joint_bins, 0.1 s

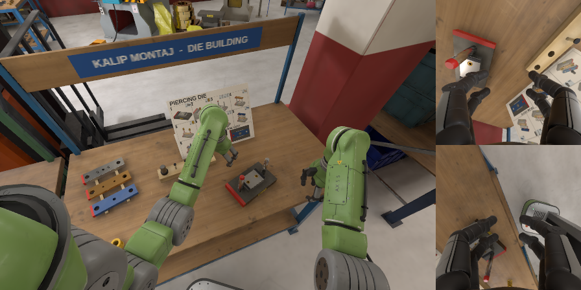R joints 3 -17 88 38 127 139 -72, 503 -221 188, 0 0 -100, -96 -27 0, 37, tips 18 -26 146, 18 27 147, -18 27 147, -18 -27 147. L joints -7 4 46 67 52 -133 -53, 581 123 171, 19 -8 -98, 35 94 0, 68, tips 19 42 147, 18 -42 147, -18 -42 147, -18 42 147. Torso joints 833. Base. Camera 109 19 816, 62 16 -76, 25 -97 0

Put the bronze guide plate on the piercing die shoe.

128 128 128 128 128 128 128 76 128 128 128 128 128 128 128 128 128 128 128 128 138 122 130 132 132 124 118 138 128 128 128 128 128 128 128 128 128 128 128 128 128 128 128 128
